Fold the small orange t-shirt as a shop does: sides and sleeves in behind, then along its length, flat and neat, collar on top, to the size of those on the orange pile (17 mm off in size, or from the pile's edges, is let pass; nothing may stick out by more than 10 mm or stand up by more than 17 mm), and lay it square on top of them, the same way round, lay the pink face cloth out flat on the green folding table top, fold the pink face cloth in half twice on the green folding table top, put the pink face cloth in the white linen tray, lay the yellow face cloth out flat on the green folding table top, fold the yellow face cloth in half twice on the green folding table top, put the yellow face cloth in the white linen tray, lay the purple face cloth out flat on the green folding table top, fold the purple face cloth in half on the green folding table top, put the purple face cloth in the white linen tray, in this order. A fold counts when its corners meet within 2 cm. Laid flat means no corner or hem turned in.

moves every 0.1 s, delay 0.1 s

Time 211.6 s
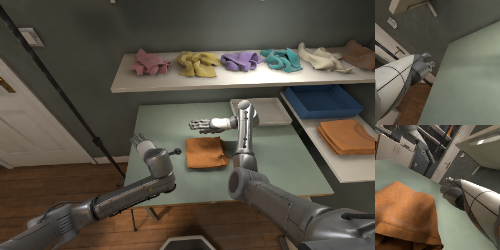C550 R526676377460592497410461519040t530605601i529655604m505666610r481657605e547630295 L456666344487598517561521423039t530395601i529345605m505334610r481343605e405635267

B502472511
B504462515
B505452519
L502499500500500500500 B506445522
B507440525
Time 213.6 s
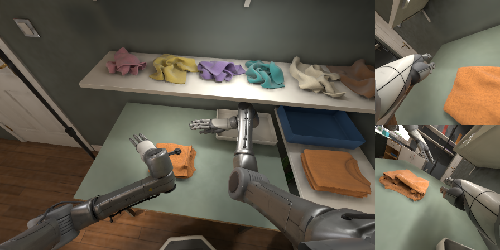C550 R526676377460592497410461519040t530605601i529655604m505666610r481657605e547630295 L456665344488598517561521423043t529402608i528349610m505337613r481344606e405635267

Lt485583511i498523514m501537514r506533519
Li498518508m501524507r504527512
Lt496524495m500514503r502517506
hold
Li500502501
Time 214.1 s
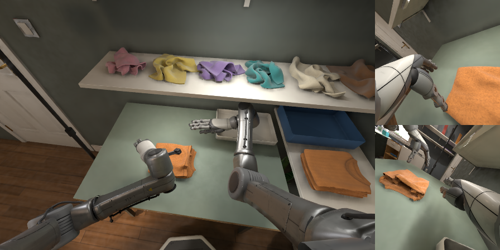C550 R526676377460592497410461519040t530605601i529655604m505666610r481657605e547630295 L456665344488598517561521423102t510502635i525385633m507382635r488382630e405635267

R494499498501500500500 L498499498499498499500t500499500i500507501m500505500r500504500
R485500497503499500500e500504494 L495499496498496497500t501494501i500511501m500508500r500507500
R475501495505499500500e502508488 L492499494497493495500t501491500i500512500m500510500r500510500
R468502494506499500500e501509486 L489499492496491494500t502490500i500510500m500510500r500510500
R466505493505498501500e502508487 L488499491496490492500t502490500i500510500m500510500r500510500
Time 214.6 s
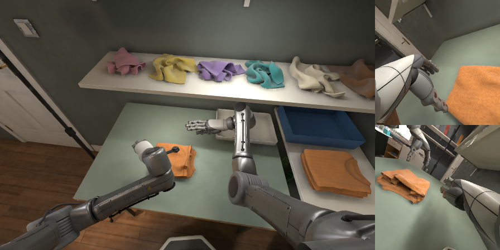C550 R520676376460592501410461516040t530605601i529655604m505666610r481657605e546632291 L454666343491599513566516427089t510503634i525399636m506395635r488394631e406636265

R468507493504499501500e505507489 L489500490496490492500t502490500i500510500m500510500r500510500
R470508493e506506491 L490500490496490492500t502490500i500511500m500511500r500511500
R471510492e507505493 L492500490497490491500t502490500i500511500m500511500r500511500
R475512492501500501500e508503496 L492501490498490490500t502489500i500505500m500511500r500511500
R481515493e507502498 L492502490499491490500i500504500m500505500r500505500
